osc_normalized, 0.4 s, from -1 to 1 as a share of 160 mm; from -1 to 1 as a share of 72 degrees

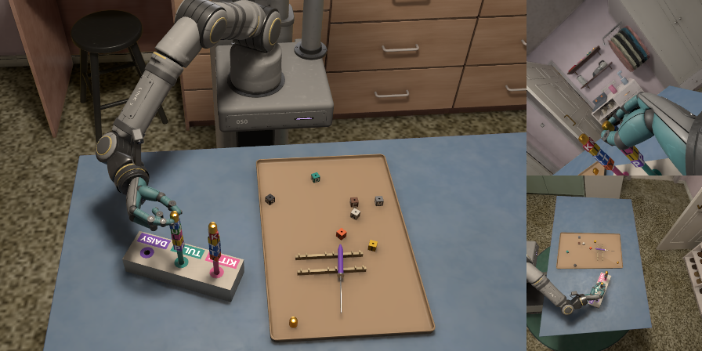R 626 -190 1014, 48 88 -5, 88 -48 0, 5, tips 13 27 104, 13 52 105, 5 37 62. Base. Camera 1356 -87 1852, -70 6 -71, 8 100 0

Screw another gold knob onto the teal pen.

[-0.010, 0.019, 0.005, -0.001, -0.005, -0.492, 1.00, -0.001, 0.040, -0.008, 0.008, -0.033, -0.011, 0.002, -0.001, -0.030, 0.000, 0.000, 0.000]
